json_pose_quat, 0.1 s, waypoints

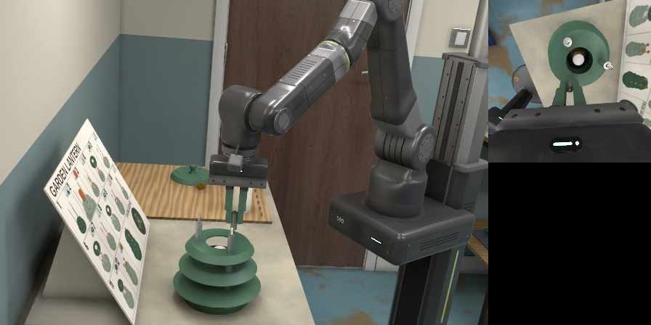R 600 49 980, 0 0 -100, 82 -57 0, 12. Base. Camera 1223 917 1478, -56 -76 -34, -82 56 9
{"arm": {"position": [0.600, 0.049, 0.980], "rotation": [0.002, -0.886, -0.464, 0.001], "gripper": 0.012}, "base": [0.000, 0.000, 0.000]}

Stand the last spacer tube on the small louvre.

{"arm": {"position": [0.600, 0.049, 0.967], "rotation": [0.002, -0.886, -0.464, 0.000], "gripper": 0.021}}
